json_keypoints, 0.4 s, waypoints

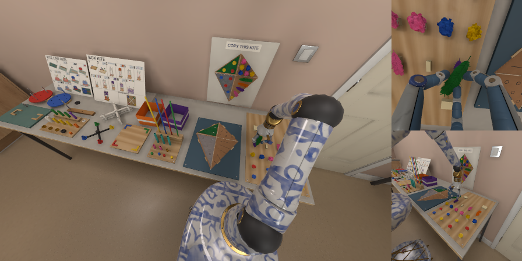R 552 -104 813, 0 0 -100, 36 93 0, 28, tips 0 -24 147, 18 11 145, -18 11 146. Base. Camera 12 170 1520, 58 15 -80, 25 -97 0
{"arm": {"points": [551.8, -104.1, 932.6, 543.2, -126.4, 812.5, 560.7, -81.2, 812.7], "thumb": [0.0, -24.0, 146.8], "index": [17.7, 11.5, 145.5], "middle": [-18.5, 11.3, 145.5]}, "base": [0.0, 0.0, 0.000]}

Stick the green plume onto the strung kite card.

{"arm": {"points": [542.5, -22.2, 932.4, 529.1, -32.4, 812.4, 555.1, -10.7, 812.5], "thumb": [0.0, -13.7, 142.9], "index": [11.7, 5.0, 142.3], "middle": [-12.0, 3.0, 141.5]}, "base": [0.1, 0.2, 0.000]}
